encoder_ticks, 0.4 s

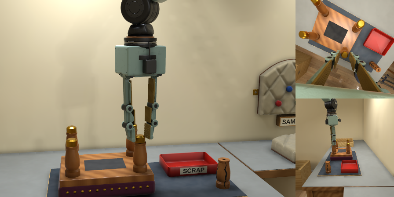R joints 30 40 98 0 42 -139, 727 -396 988, 0 0 -100, -94 -33 0, 43. Torso joints 149. Base. Camera 896 626 1268, -18 -97 -18, -98 18 1
2385,2505,3160,2050,2527,464,43,149,0,0,2048

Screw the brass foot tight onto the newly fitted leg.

2385,2506,3159,2051,2527,473,0,149,0,0,2048
